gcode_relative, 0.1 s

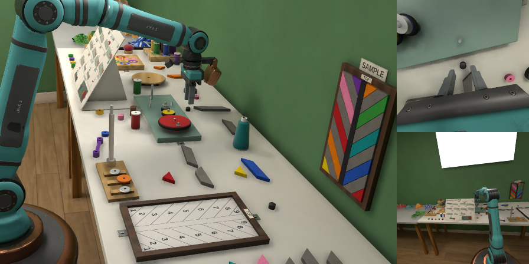R 752 -59 48, 0 0 -100, 32 95 0, 36. Base. Camera -290 -1435 690, 57 71 -41, 80 -59 8

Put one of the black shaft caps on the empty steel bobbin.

G91 G1 X0.0 Y0.0 Z-5.6
